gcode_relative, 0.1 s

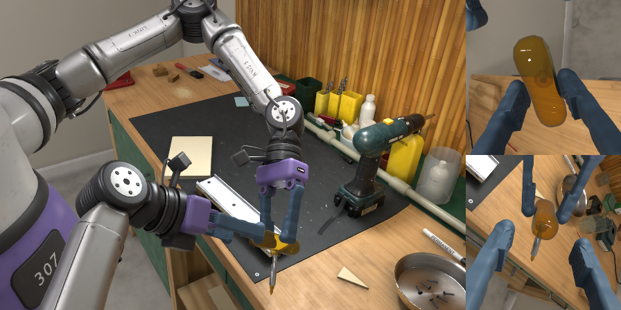R 461 90 1069, 65 48 -58, 76 -35 55, 56. L 515 140 1030, 11 -80 -59, -75 33 -58, 29. Camera 571 -353 1513, -22 81 -55, 97 26 0

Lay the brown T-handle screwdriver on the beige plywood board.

T1 G91 G1 X3.7 Y2.0 Z-3.0 A-0.1 B0.2 C0.3 S56.2
T2 G91 G1 X0.0 Y0.0 Z0.0 A0.0 B0.0 C0.0 S0.5
